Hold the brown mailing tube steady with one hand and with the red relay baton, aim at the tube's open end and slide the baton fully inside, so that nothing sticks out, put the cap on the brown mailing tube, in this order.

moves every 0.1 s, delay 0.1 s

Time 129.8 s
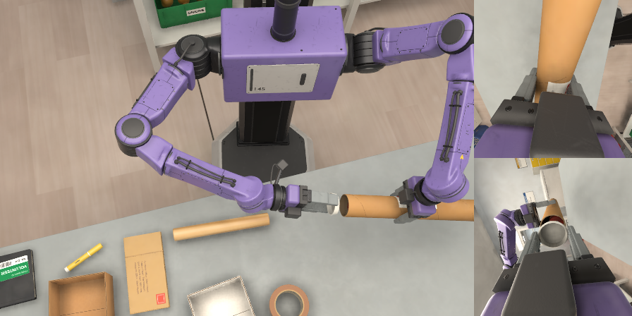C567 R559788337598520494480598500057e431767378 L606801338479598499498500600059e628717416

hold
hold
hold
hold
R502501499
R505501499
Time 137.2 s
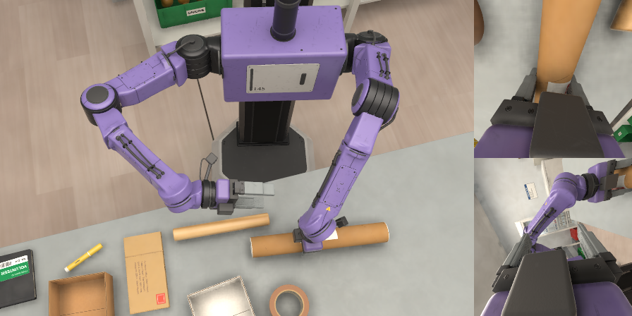C567 R517768336598519502481598500094e408765398 L547840324498600500489500599059e578734383

hold
hold
hold
L500499500
L500494500
L500486500
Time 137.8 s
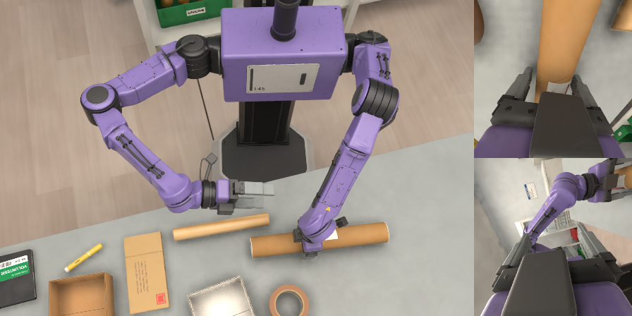C567 R517768336598519502481598500094e408765398 L547840323498600500489500599080e578734383

L500473500
L500461501
L500449501
L500444500500500500514
L500442500
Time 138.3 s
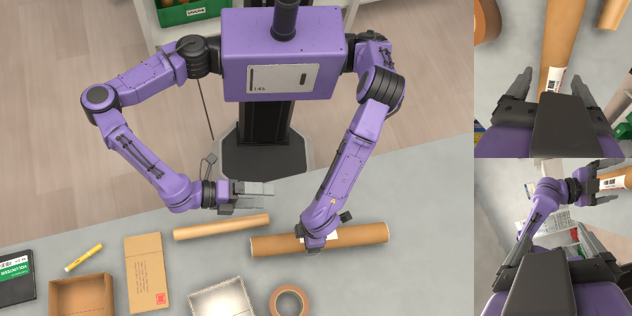C567 R517768336598519502481598500094e408765398 L547825324498600500489500599080e579727387

L500444500
L501455500
L500469500
L500485500
hold
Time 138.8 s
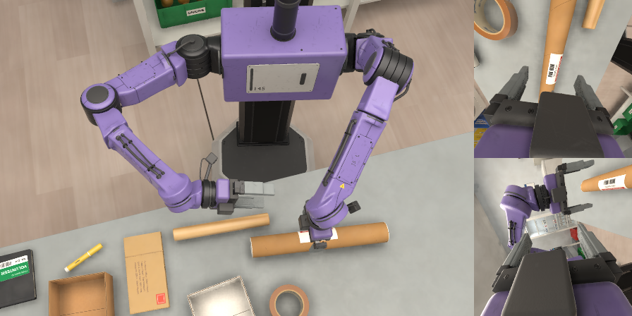C567 R517768336598519502481598500094e408765398 L547805324498600500489500599094e582719394

hold
L500500500
hold
hold
hold
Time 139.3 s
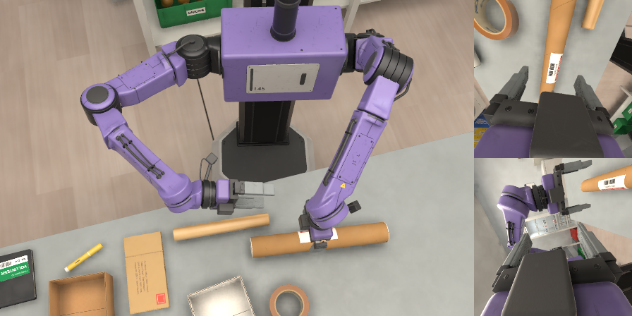C567 R517768336598519502481598500094e408765398 L547804324498600500489500599094e582719394

hold
hold
hold
hold
hold
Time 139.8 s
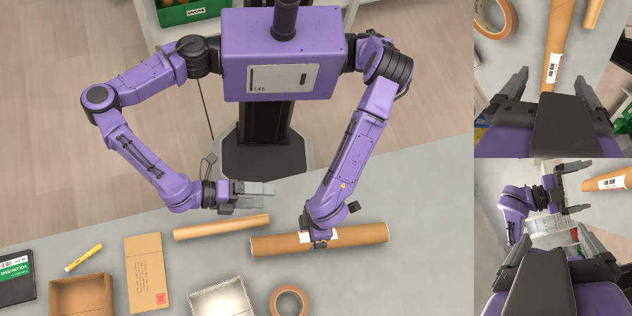C567 R517768336598519502481598500094e408765398 L547804323498600500489500599094e582719394

done
